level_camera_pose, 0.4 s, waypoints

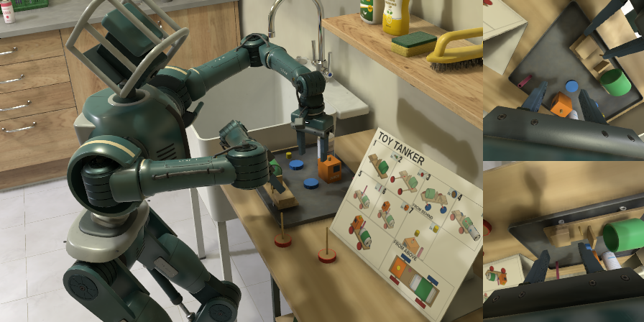R 28 922 1514, 50 85 17, -31 0 95, 56. L 135 859 1555, 0 100 0, -77 0 64, 62. Base. Camera 1005, -4 49 87, 100 7 0
R507731629550585517469500595056 L534715639500600500423500564062 B500500500

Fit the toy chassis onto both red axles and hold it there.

R511741630551585516471500596056
